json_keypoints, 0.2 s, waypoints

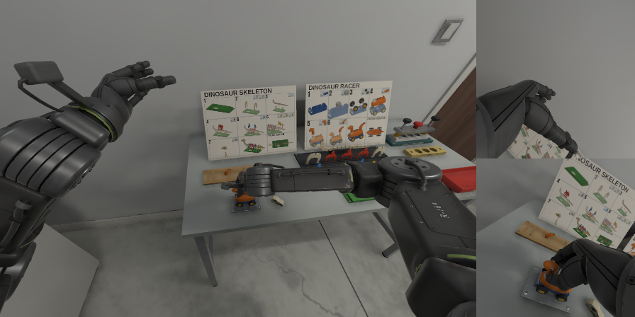R 508 -88 70, 4 23 -97, 98 -21 -1, 6, tips 13 28 104, 21 46 105, 6 48 105, -9 36 47, -18 35 43. L 493 63 468, 52 -85 11, -85 -52 2, 81, tips 13 10 103, 18 -89 104, 3 -89 105, -11 -90 102, -24 -88 86. Base. Camera 136 -16 576, 72 -14 -68, -18 -98 0
{"right": {"points": [503.6, -115.7, 186.6, 495.2, -85.4, 70.1, 520.9, -90.9, 69.8], "thumb": [12.8, 28.4, 104.2], "index": [20.9, 46.5, 105.5], "middle": [5.5, 48.0, 105.2], "ring": [-8.6, 36.3, 47.0], "little": [-18.2, 34.9, 42.9]}, "left": {"points": [430.6, 164.6, 455.5, 449.7, 36.7, 469.3, 535.7, 88.9, 467.5], "thumb": [12.6, 10.3, 103.3], "index": [17.8, -89.0, 104.3], "middle": [3.3, -89.5, 105.3], "ring": [-10.6, -90.1, 102.1], "little": [-23.6, -87.9, 85.7]}, "base": [0.0, 0.0, 0.000]}

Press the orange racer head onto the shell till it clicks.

{"right": {"points": [505.1, -116.0, 183.2, 494.8, -85.3, 66.8, 521.2, -90.6, 66.2], "thumb": [12.8, 27.4, 104.2], "index": [20.9, 47.5, 105.4], "middle": [5.5, 49.0, 105.2], "ring": [-8.0, 34.9, 47.3], "little": [-17.6, 34.1, 43.5]}, "left": {"points": [430.5, 164.7, 455.3, 449.7, 36.8, 469.2, 535.6, 89.0, 467.5]}, "base": [0.0, 0.9, -0.001]}
